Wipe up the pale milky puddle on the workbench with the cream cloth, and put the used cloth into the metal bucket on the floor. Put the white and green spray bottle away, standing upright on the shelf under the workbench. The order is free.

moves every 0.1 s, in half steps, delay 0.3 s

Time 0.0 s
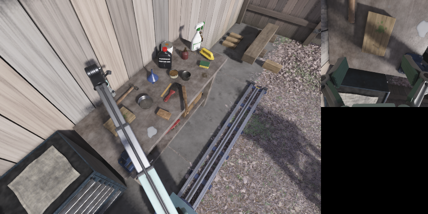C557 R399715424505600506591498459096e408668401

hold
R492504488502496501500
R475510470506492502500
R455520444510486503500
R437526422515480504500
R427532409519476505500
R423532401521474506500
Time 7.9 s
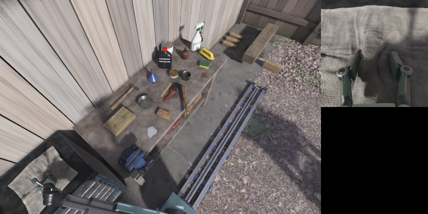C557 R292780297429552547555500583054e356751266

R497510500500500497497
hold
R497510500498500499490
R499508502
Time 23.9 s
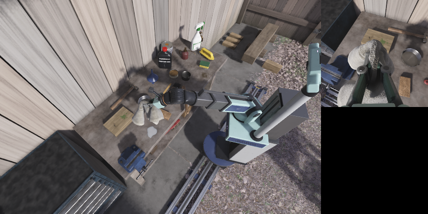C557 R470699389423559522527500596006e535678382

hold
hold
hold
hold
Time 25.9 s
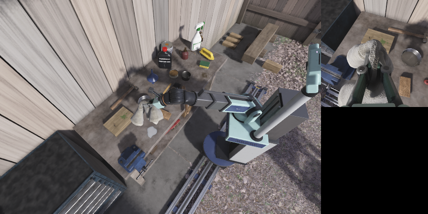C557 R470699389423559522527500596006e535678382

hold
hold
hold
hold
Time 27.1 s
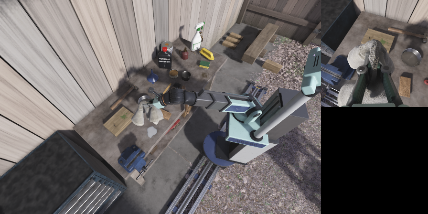C557 R470699389423559522527500596006e535678382

hold
hold
hold
hold
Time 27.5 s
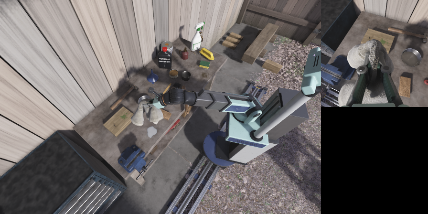C557 R470699389423559522527500596006e535678382

hold
hold
hold
hold
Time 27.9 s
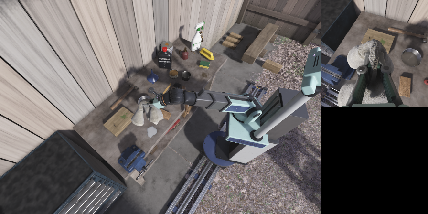C557 R470699389423559522527500596006e535678382

hold
hold
hold
hold
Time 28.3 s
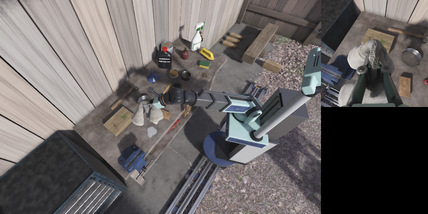C557 R470699389423559522527500596006e535678382

hold
hold
E493500
E472500
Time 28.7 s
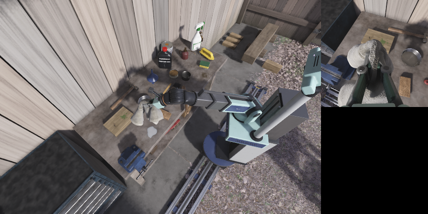C557 R470699389423559522527500596006e535678382

E444500
E423500
E422500
E443500
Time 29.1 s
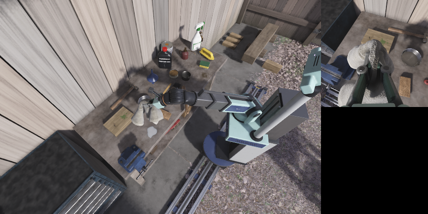C557 R470699389423559522527500596006e535678382

hold
hold
hold
hold
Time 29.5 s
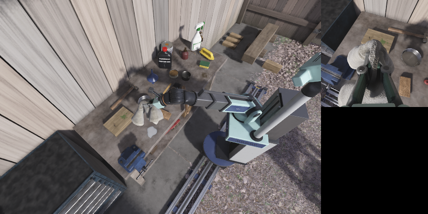C557 R470699389423559522527500596006e535678382

hold
hold
R500524500
R500550500
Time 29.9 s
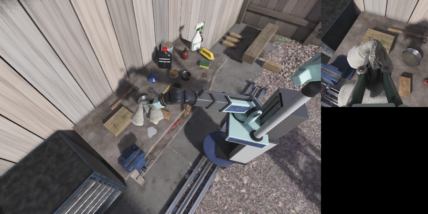C557 R470699389423559522527500596006e535678382

R500584500
R500604500
R502620501
R502624501498498499500
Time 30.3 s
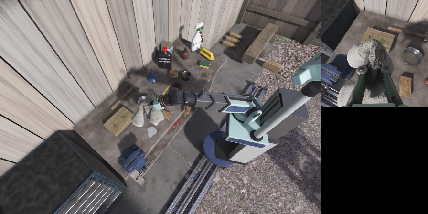C557 R470704389423559522527500596006e535681382

R502626501
R500624500
R501624498
R501624498
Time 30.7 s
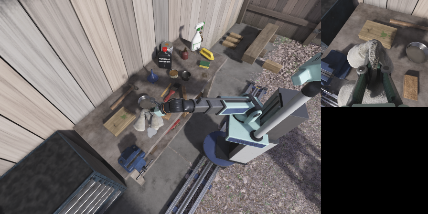C557 R470722389423559522527500596006e536698382

R501624498
R500626500
R500626500
R502626501
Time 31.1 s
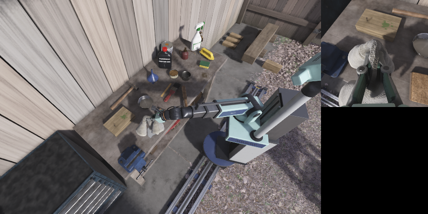C557 R470747389423560521527500596006e537717383

R503624499
R503622499
R501612498
R500600500
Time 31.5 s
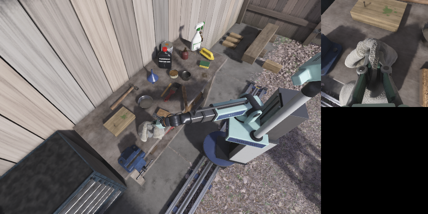C557 R469766389423560521526500596006e538735383

R500584500
R502568501
R500550500
R501536498
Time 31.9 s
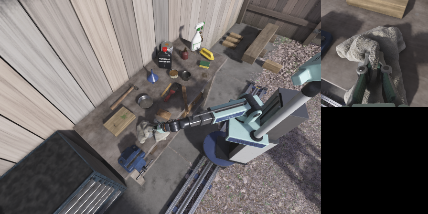C557 R470788389423560521526500596006e538752383

hold
R500510500
hold
hold
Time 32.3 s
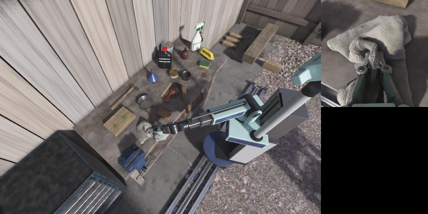C557 R470796389423560521526500596006e538760383

hold
hold
hold
hold
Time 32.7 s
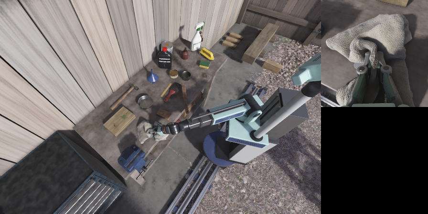C557 R470797389423560521526500596006e538761383

R498502499
R488502489499500497500
R477504474
R478504458
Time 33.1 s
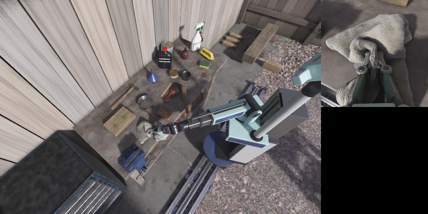C557 R470797389423560521526500596006e538761383

R489504449
R513502453
R533502467
R545502492
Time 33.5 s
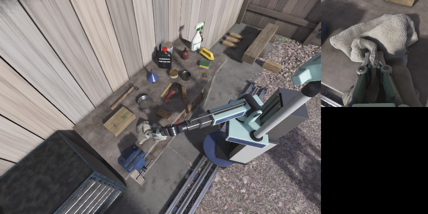C557 R467798384423561521527500596006e535761380

R547504516
R542506534500500500500
R535506548
R522506556
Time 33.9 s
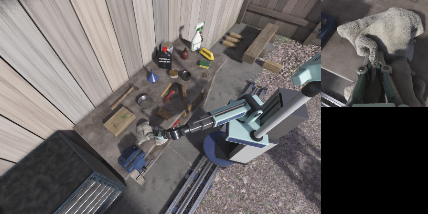C557 R472798379423561521527500596006e538761375

R509508560
R495508560
R485508557500500500490
R470506550
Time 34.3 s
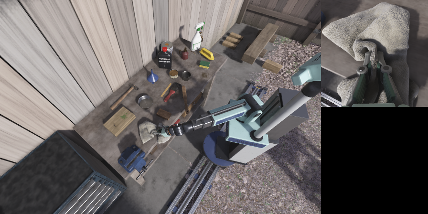C557 R478799388423560521527500596006e545762381

R457506541
R445506523
R439506504
R441506483
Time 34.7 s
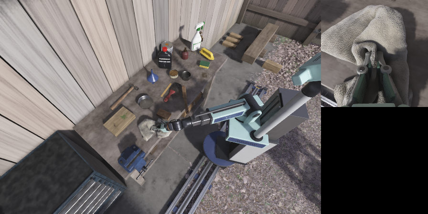C557 R475799397423560521526500596005e544763389

R446506465
R457506453
R468506444
R483506440
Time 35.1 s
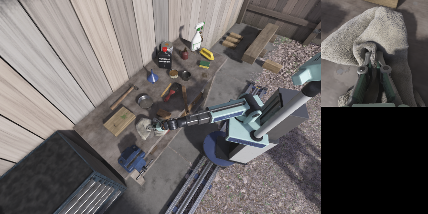C557 R466800398423560522527499596005e535763391

R497502437
R512502440
R523504446
R538506459
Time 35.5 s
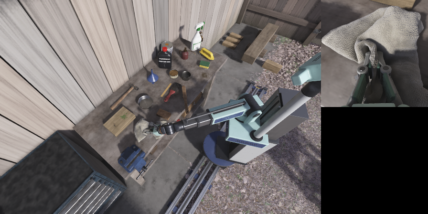C557 R462800388423560522527500596005e530763383

R549506471
R555506492498500499500
R554504510
R548504529
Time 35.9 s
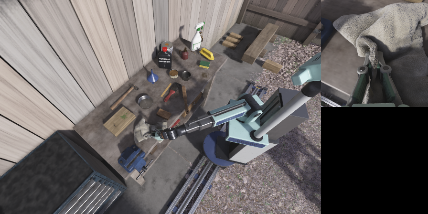C557 R466801380423560522527500596005e533764375

R541504543
R528504554
R517504560
R504506564
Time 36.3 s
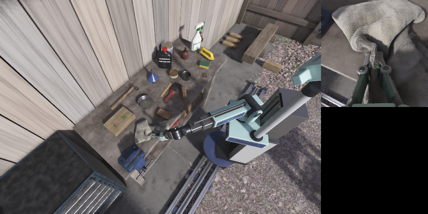C557 R475801381423560521527500596005e541764376

R491506562
R477506557
R463506550
R450506536
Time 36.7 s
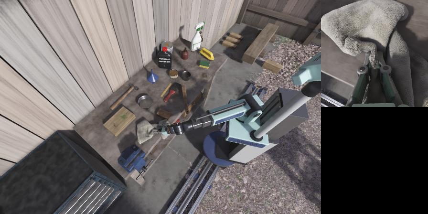C557 R478801389423560521527500596005e546764384

R441506518
R441506498
R443506477
R453506463
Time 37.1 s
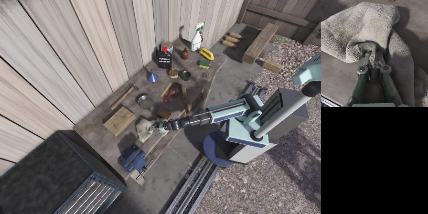C557 R472801398423561521527500596005e541764391

R462506449
R475506444
R488506440
R503506439
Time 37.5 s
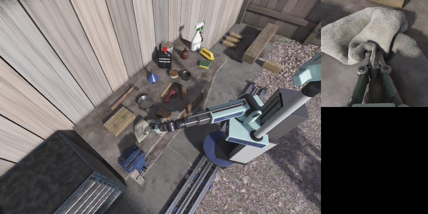C557 R464801395423560522527500596005e532764388

R514506441
R530506450
R539506461
R534504475
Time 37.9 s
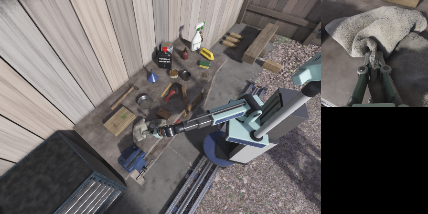C557 R462801385423560522527500596005e530764380

hold
hold
hold
hold
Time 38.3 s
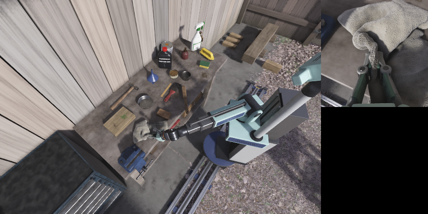C557 R468801378423560522527500596005e535764374

R502482501
R502456504
R504422508
R506398509
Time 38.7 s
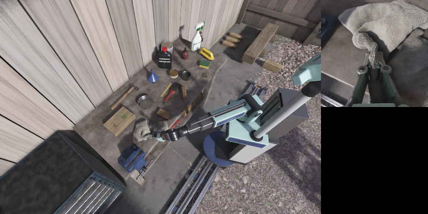C557 R468801378423560522527500596005e536764374

R506384509
R506378509
R506378509
R508378510
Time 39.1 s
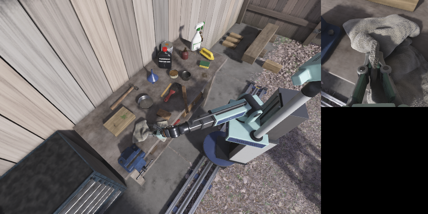C557 R469787379424561521527500596005e536754375

R510380514
R511380520
R517384529
R521388539500502500500
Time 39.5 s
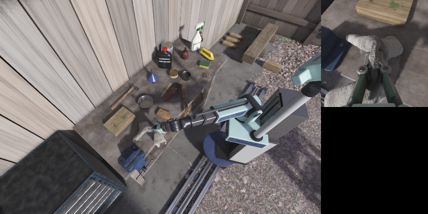C557 R471766381424561521527500596005e537737376

R530396552500504500500
R537404562500506500500
R544416574500506500500
R547426584502506501500
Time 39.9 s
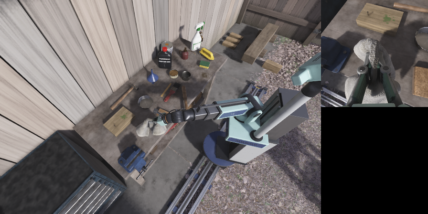C557 R474746386424561522528500596005e540720380

R549436590500508500500
R554444594500508500500
R555446596500510500500
R555448596500510500500
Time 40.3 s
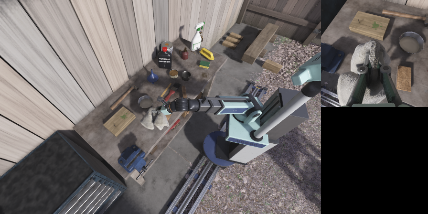C557 R481731399425561524531500595005e546707389

R555448596500510500500
R553452593501508498500
R545460580501508498500
R534470560
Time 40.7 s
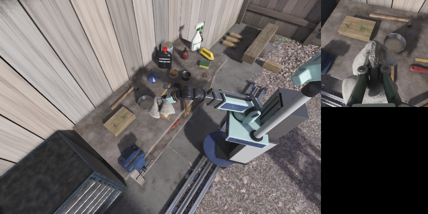C557 R491721416426562528536501593005e554699401

R519482535
hold
hold
R498500499502502501500
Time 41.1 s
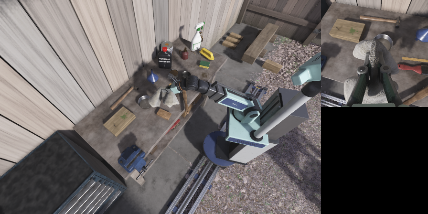C557 R498715429428562530539500592005e560693412

hold
hold
hold
hold
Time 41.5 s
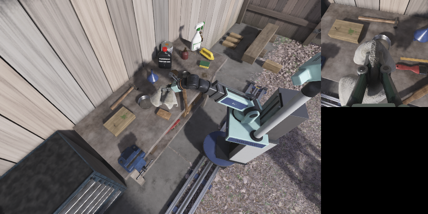C557 R499714430428562531539500592005e561692413

hold
hold
hold
hold
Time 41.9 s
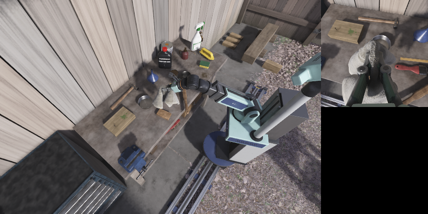C557 R499714430428561531540500592005e561692412

hold
hold
hold
hold
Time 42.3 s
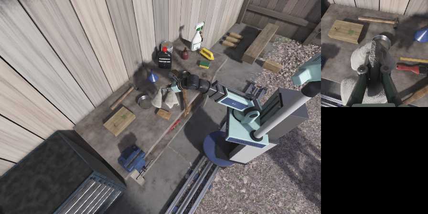C557 R499714430428561531540500592005e561692412

hold
hold
hold
hold
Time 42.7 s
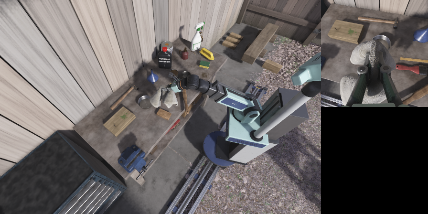C557 R499714430428561531540500592005e561692413

hold
hold
hold
B499498499
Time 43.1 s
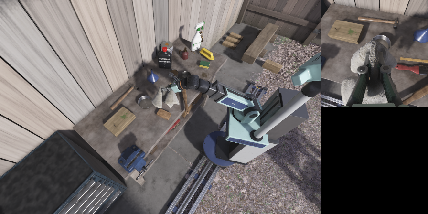C557 R499714430428561531540500592005e561692412

B497494498
B495488496
B493483494
B490478492
